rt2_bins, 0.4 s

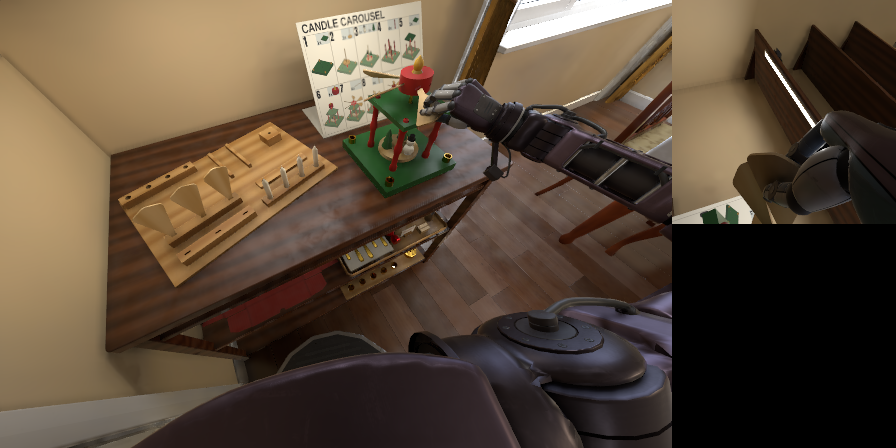R 499 -286 228, 80 40 -44, 6 68 73, 0, tips 13 31 105, 17 43 106, 3 43 105, -11 40 103, -23 40 92. Base. Camera 119 -18 484, 53 -12 -84, -22 -98 0

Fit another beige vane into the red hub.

0 134 131 128 124 132 118 255 128 128 128 128 128 128 128 128 128 128 128 128 128 128 128 128 128 128
